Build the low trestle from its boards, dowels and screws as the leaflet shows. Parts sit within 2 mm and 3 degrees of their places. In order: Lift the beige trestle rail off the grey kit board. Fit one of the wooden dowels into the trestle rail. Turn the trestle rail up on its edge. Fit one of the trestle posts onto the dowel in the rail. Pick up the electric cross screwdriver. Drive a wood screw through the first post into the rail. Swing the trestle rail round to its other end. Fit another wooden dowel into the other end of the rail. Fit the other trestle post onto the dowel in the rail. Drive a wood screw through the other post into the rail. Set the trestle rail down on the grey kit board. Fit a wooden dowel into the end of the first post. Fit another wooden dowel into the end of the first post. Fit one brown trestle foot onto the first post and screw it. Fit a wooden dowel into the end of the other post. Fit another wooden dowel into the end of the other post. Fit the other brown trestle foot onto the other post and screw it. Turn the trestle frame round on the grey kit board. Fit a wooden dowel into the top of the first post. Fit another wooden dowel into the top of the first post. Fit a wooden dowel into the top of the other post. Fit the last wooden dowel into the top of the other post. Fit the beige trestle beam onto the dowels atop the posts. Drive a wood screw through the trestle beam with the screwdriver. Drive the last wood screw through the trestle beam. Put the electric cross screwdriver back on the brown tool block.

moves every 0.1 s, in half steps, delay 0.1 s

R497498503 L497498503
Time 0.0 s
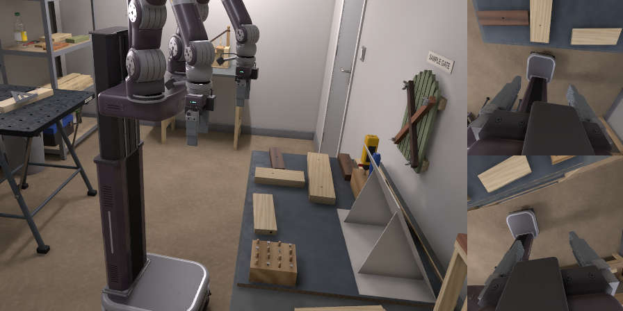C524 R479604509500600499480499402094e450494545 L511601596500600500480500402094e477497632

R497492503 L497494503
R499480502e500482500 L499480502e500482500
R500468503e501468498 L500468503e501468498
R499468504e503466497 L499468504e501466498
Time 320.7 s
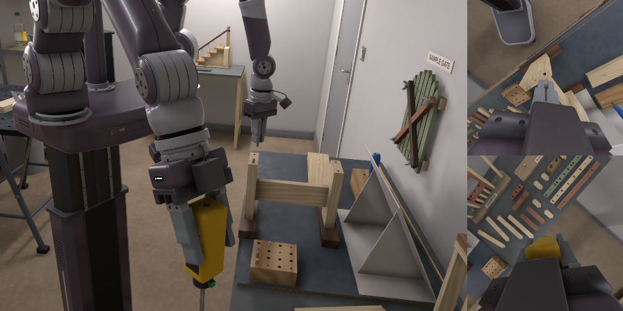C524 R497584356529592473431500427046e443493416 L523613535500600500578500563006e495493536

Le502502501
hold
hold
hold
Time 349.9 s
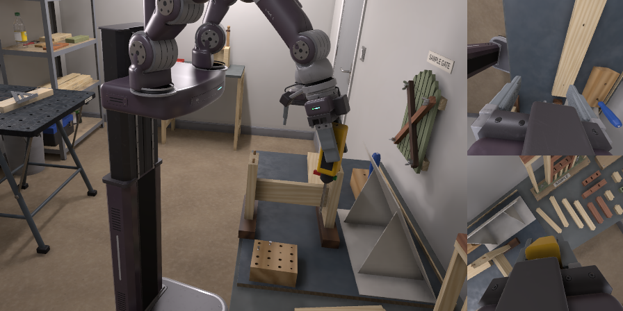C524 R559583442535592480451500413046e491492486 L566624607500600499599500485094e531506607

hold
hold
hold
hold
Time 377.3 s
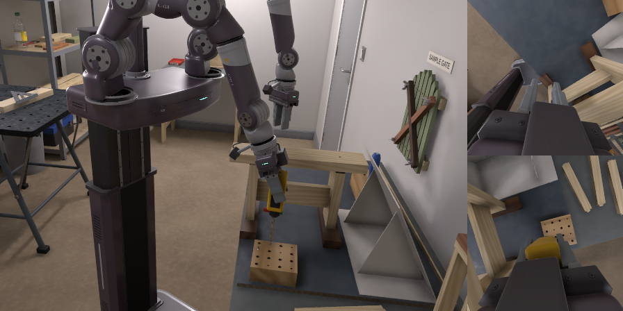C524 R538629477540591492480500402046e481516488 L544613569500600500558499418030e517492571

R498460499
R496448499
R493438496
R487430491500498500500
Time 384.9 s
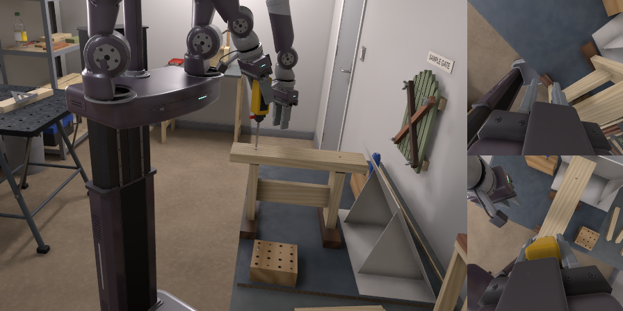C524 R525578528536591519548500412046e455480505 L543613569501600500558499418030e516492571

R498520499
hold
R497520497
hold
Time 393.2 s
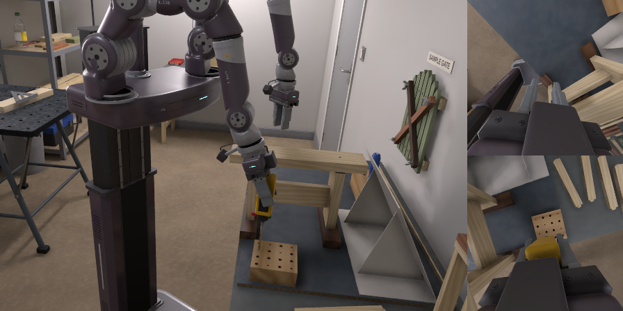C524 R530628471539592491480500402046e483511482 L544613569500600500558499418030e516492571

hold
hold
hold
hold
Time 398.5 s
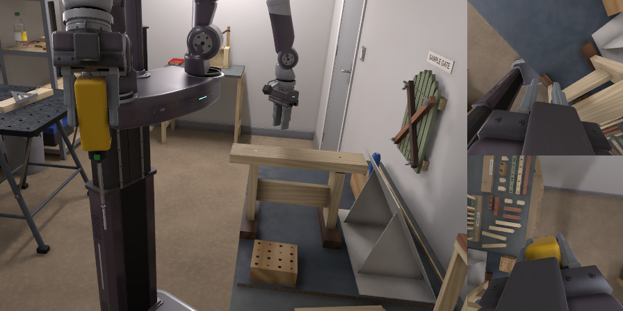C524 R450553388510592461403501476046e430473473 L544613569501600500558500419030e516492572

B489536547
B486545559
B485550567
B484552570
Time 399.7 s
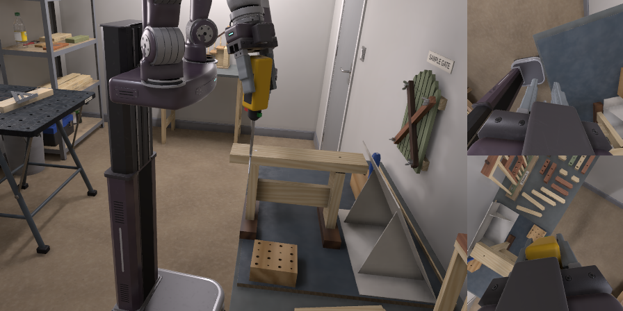C524 R516552449524591467419500441046e465473518 L533613652501600500585499447030e507492643

B504540551
R505486531 B504549562
B504555568
B504556570
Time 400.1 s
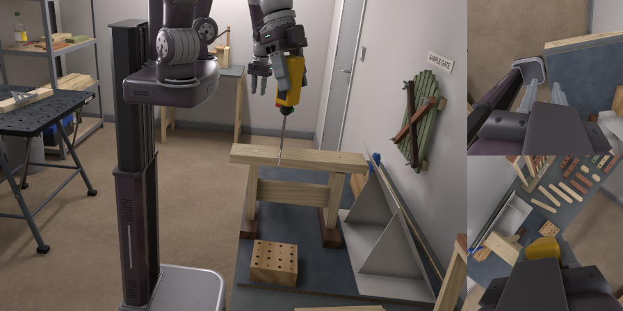C524 R539553472528592472428500430046e478473537 L529613676500600500591500459030e504493666

B504552566
B504545558
B503535546
B502523530
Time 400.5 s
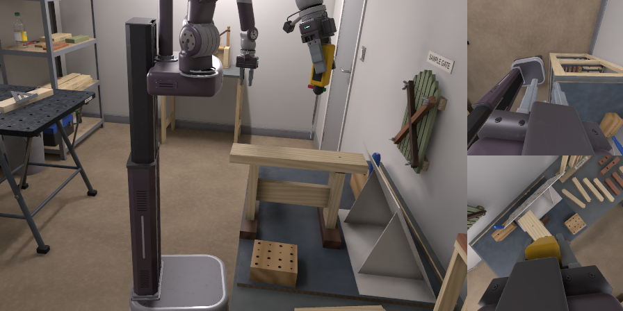C524 R565552516533591477443500418046e493473565 L515613713501600500597499477030e493492696

B501510513
hold
hold
hold
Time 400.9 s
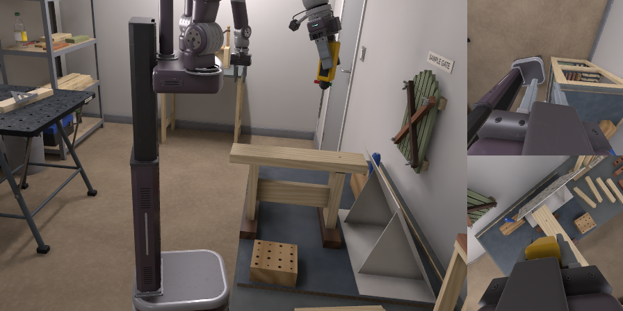C524 R570552528534592479447500415046e497473573 L510613723501600500598499483030e489492704

hold
hold
hold
hold
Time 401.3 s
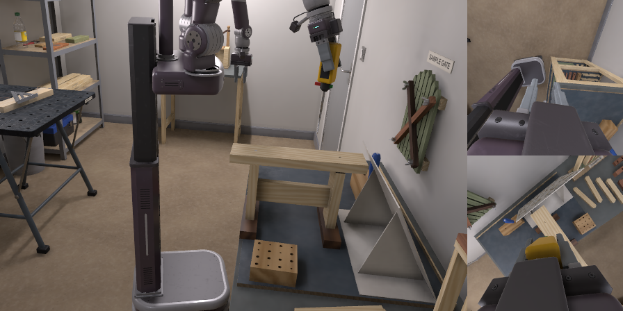C524 R570553526534592479447500415046e497473573 L511613721500600500598500482030e489492704

hold
hold
hold
R516506488
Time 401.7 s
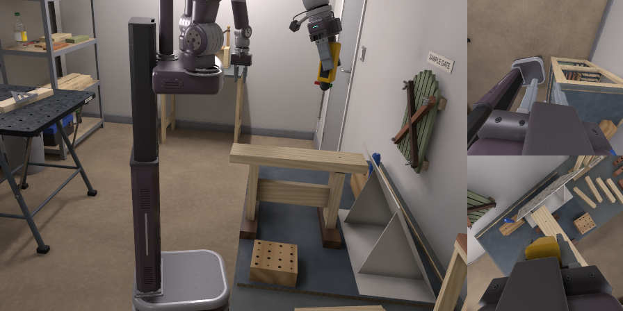C524 R570553527534592479447500415046e497473573 L511613722500600500598500482030e489492704

R538514478
R553524467
R559528464
R550528467
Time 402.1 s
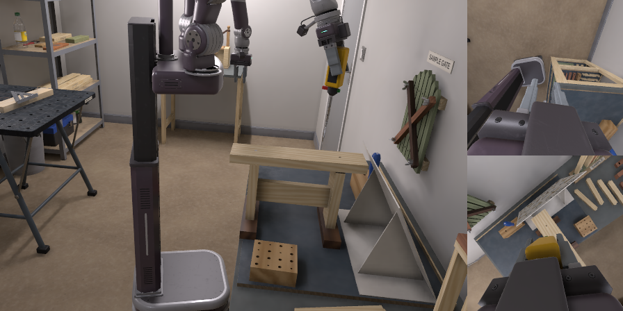C524 R577556523534592479447500415046e504476569 L510613722501600500598499482030e489492704

R538522475
R522512484
R509504492
hold
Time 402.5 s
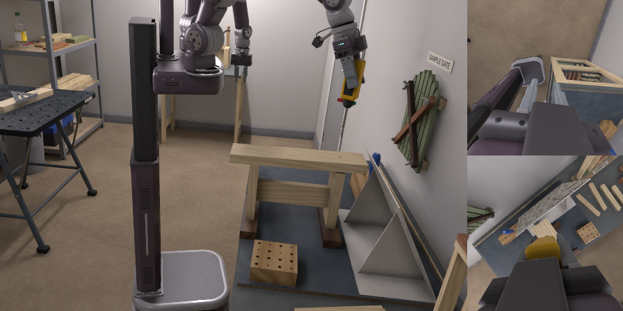C524 R587562517534592479447500415046e512482563 L511613721500600500598500482030e489492704

R499496502498500499500
hold
hold
hold
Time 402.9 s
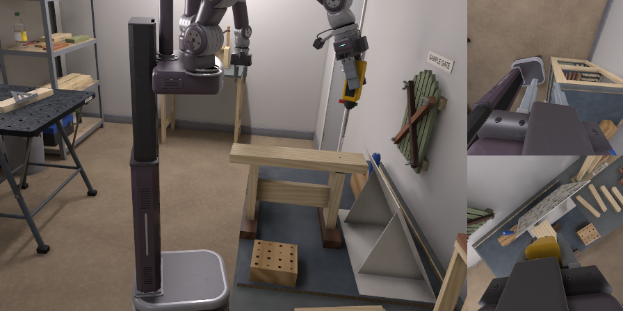C524 R587562517534591479447500415046e513483563 L510613721501600500598500482030e489492704

R499508504
R499520507
R499522507
R499512504
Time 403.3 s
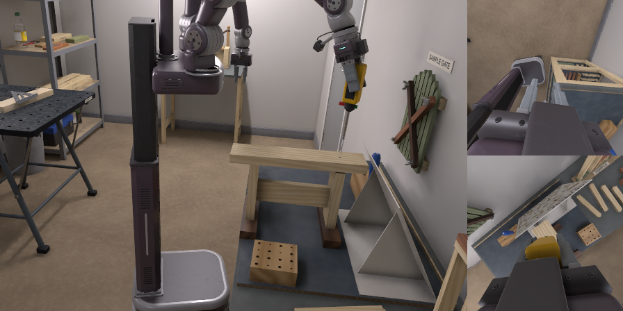C524 R588565517534591479447500415046e514483563 L510613721501600500598500482030e489492704

R496508502
R496506502
R496502502
R496498502
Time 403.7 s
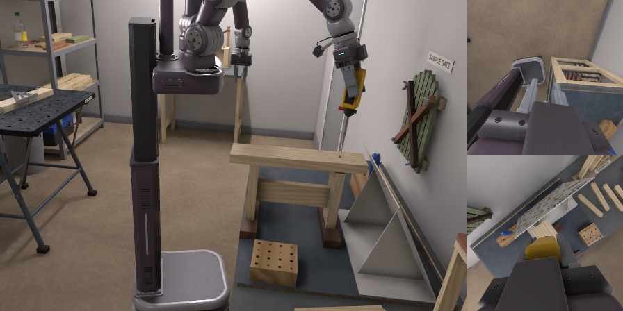C524 R588568517534591479447500415046e515484562 L511613721500600500598500482030e489492704

hold
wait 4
R495494503
hold
hold
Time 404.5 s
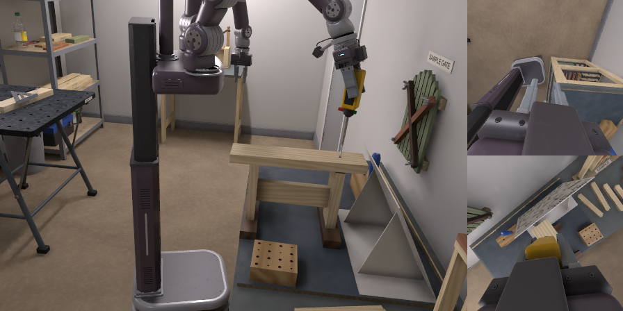C524 R588568517534591479447500415046e515484562 L511613721500600500598500482030e489492704

hold
R499506502
R499514502
R496518502
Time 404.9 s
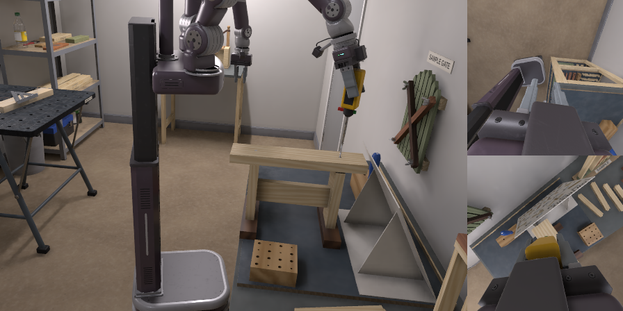C524 R588569518534591479447500415046e515485562 L510613721501600500598500482030e489492704

R496518502
R496518502
R496516502
R496512502
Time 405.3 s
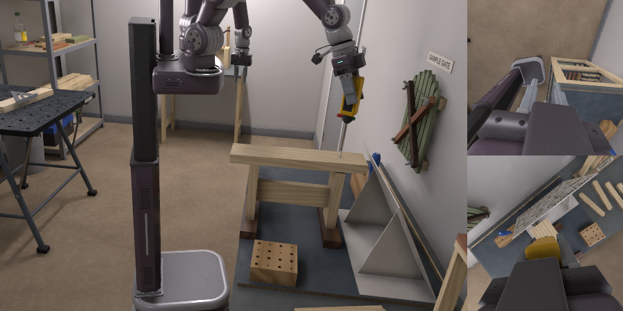C524 R588574518534591479447500415046e516486561 L511613721500600500598500482030e489492704

R496510502
R496508502
R496512502
R497516500
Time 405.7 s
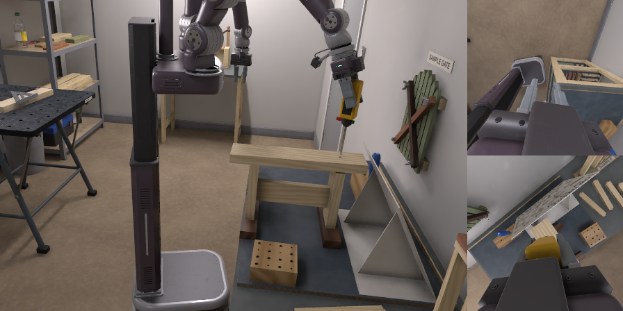C524 R588576518535591478447500415046e517487561 L510613722501600500598499482030e489492704

R498520499
R497522500
R497522500
hold
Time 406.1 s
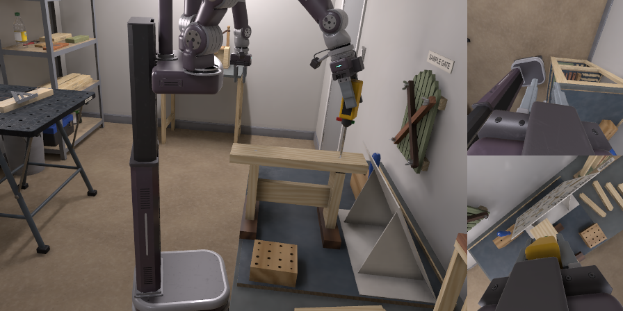C524 R588576518536591478448500415046e517487561 L510613722501600500598499482030e489492704

hold
R497522500
R497522500
hold
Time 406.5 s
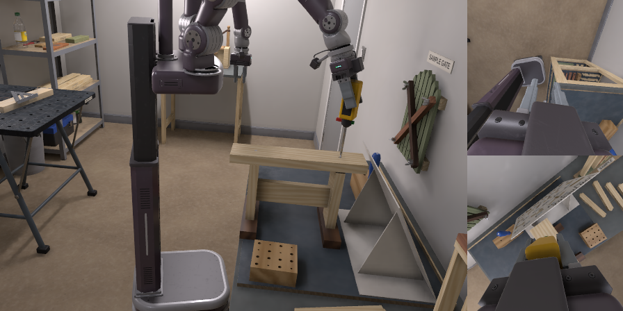C524 R588576518536591478448500415046e517487561 L510613722501600500598499482030e489492704

hold
R498522499
hold
hold
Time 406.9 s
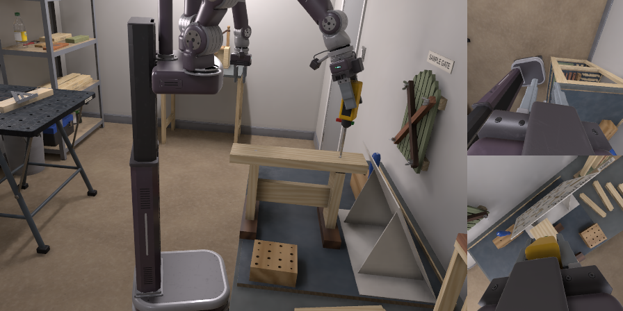C524 R588577518536591478448500415046e518487561 L510613722501600500598499482030e489492704

R497520500
R497520500
R497520500
R497520500
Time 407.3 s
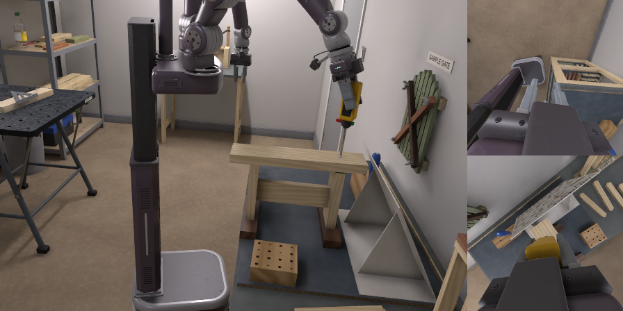C524 R588577518536591478448500415046e518488561 L510613722501600500598499482030e489492704

R497520500
hold
R497520500
hold
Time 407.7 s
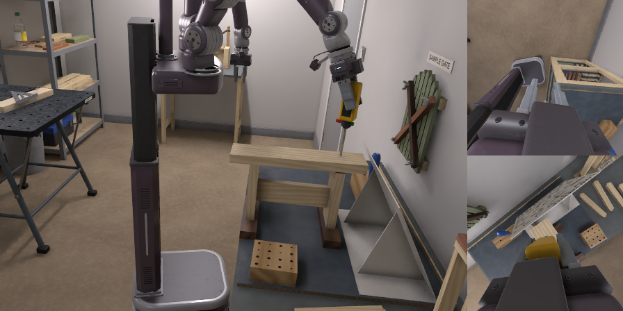C524 R588577518536591478448500415046e518488561 L510613722501600500598499482030e489492704

R497520500
hold
R497520500
hold
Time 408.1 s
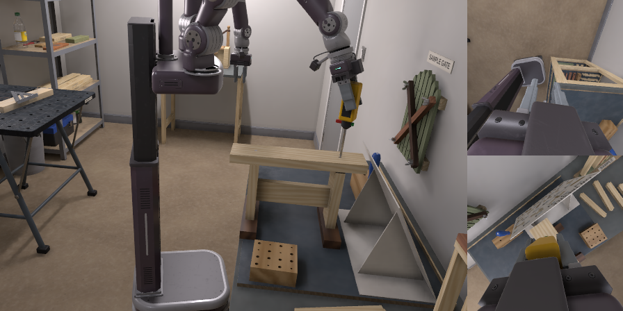C524 R588577518536591478448500415046e518488560 L510613722501600500598499482030e489492704

R497520500
hold
R497522500
hold
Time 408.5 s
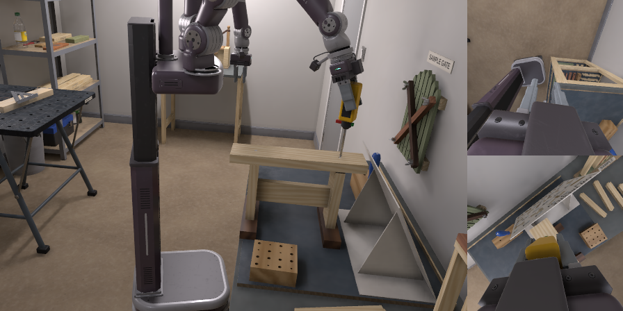C524 R588578518536591478448500415046e518488560 L510613722501600500598499482030e489492704

hold
hold
hold
R497522500
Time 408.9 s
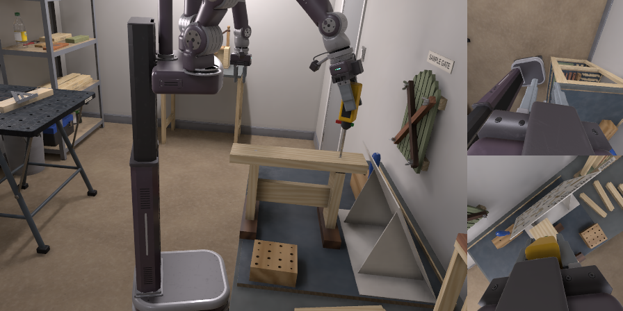C524 R588578518536591478448500414046e518488560 L510613722501600500598499482030e489492704

hold
R497522500
hold
hold
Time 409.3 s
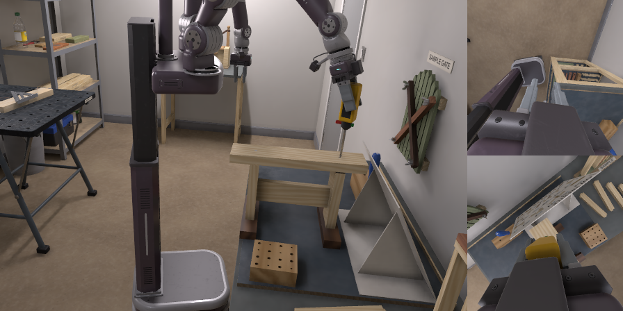C524 R588578518536591478448500414046e518488560 L510613722501600500598499482030e489492704

hold
hold
hold
hold
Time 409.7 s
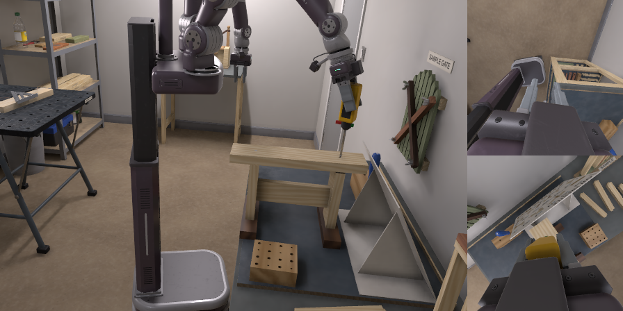C524 R588578518536591478448500414046e518488560 L510613722501600500598499482030e489492704

R497522500
R497524500
hold
hold
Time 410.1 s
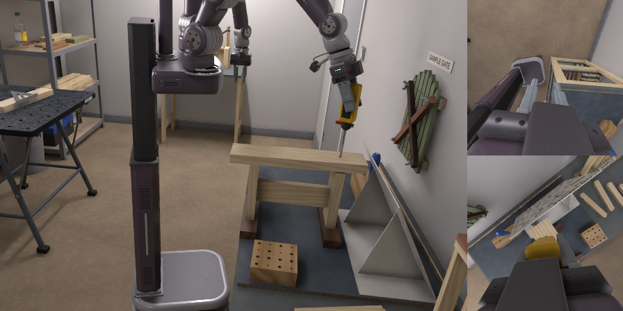C524 R588578518536591478448499414046e518488560 L510613722501600500598499482030e489492704

R498524499
hold
R497524500
R497524500
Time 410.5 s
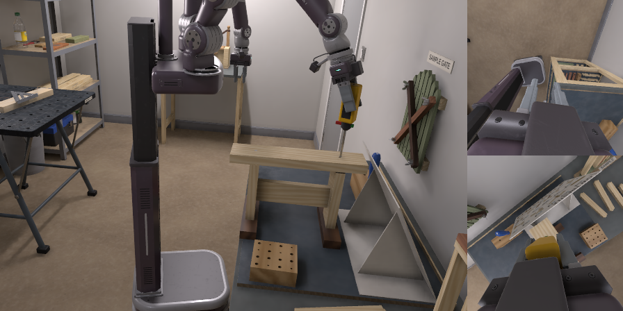C524 R588579518536591478448499414046e518488560 L510613722501600500598499482030e489492704

hold
R498526499
hold
hold
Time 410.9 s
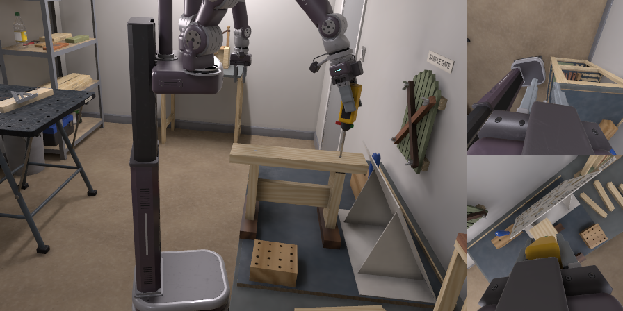C524 R588579518536591478448499414046e518488560 L510613722501600500598499482030e489492704

hold
R497526500
hold
hold
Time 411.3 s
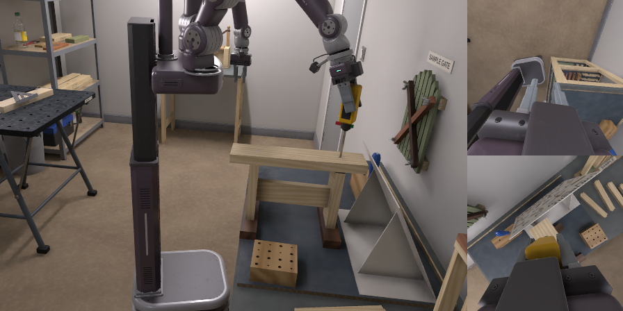C524 R588579518536591478448499414046e518489560 L510613722501600500598499482030e489492704

R498526499
hold
R497526497
hold
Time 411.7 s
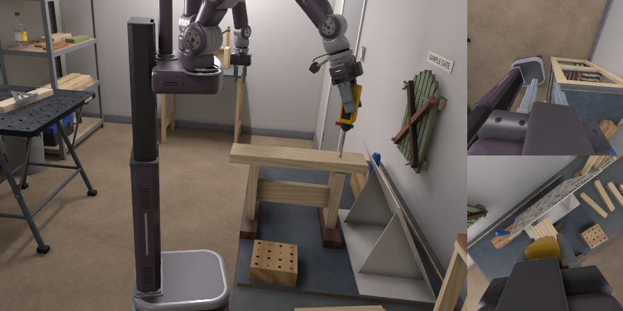C524 R588579518536591478449499414046e519489560 L510613722501600500598499482030e489492704

R497528500
hold
hold
hold
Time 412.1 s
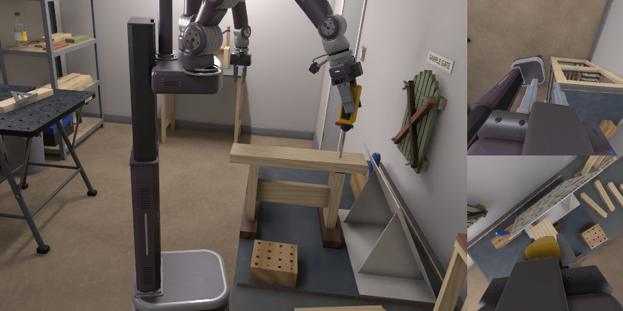C524 R588579518536591478449499414046e519489560 L510613722501600500598499482030e489492704

R498528499
hold
hold
R497528497
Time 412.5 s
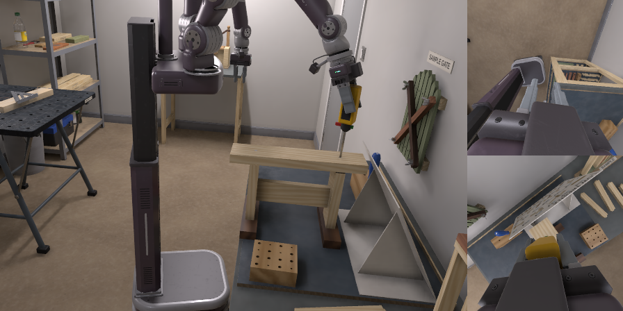C524 R588580518536591478449499414046e519489560 L510613722501600500598499482030e489492704

hold
R498528499
hold
R497528500
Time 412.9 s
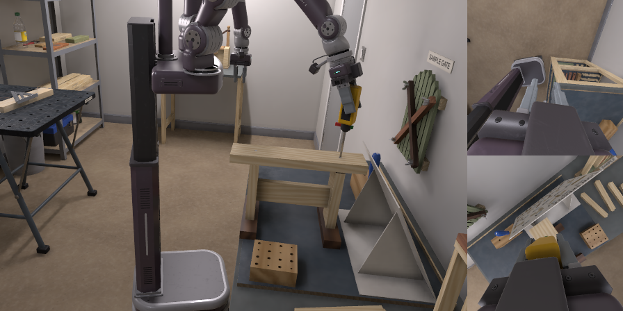C524 R588580518536591478449500414046e519489560 L510613722501600500598499482030e489492704

hold
hold
R497528497
hold
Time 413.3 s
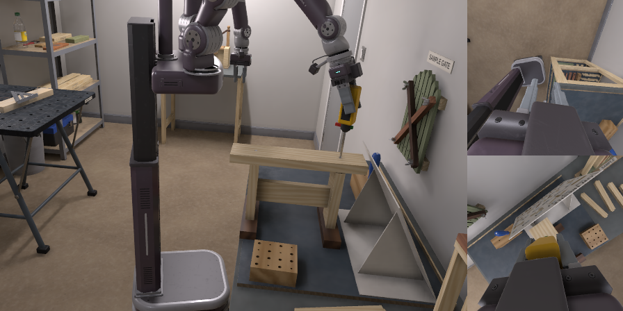C524 R588580518536591478449499414046e519489560 L510613722501600500598499482030e489492704

hold
hold
hold
hold
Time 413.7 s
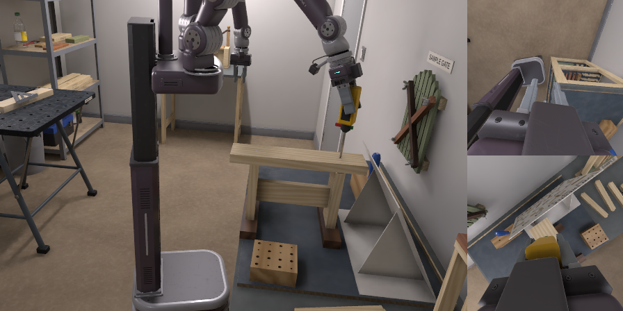C524 R588580518536591478449500414046e519489560 L510613722501600500598499482030e489492704

hold
hold
hold
hold
